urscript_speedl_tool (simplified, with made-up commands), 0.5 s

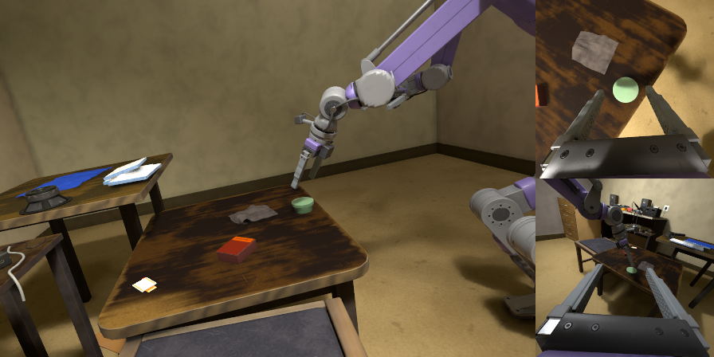R 345 112 1056, -73 17 -66, -68 -7 73, 80. L 63 263 870, -39 86 34, 66 0 75, 77. Camera 363, -4 27 96, 99 16 0

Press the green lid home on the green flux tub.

right: speedl(in_tool([0.000, 0.000, 0.000, 0.00, 0.00, 0.00]), a=5)
right: rq_move(0)
left: speedl(in_tool([-0.004, 0.000, -0.054, 0.00, 0.00, 0.00]), a=5)
left: rq_move(1)
